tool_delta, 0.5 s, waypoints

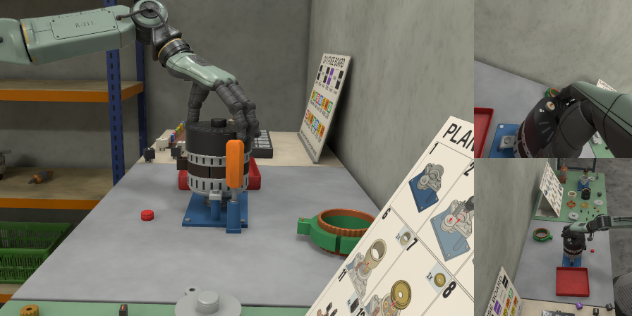R -31 170 864, 12 99 -7, 85 -14 -51, 115, tips 21 -12 147, 29 132 146, 5 131 148, -17 127 145. Base. Camera 323, 0 25 97, 100 -2 0

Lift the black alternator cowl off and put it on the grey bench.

R500504483499500501494t497533502i497469507m501484501r502493502 B500500500
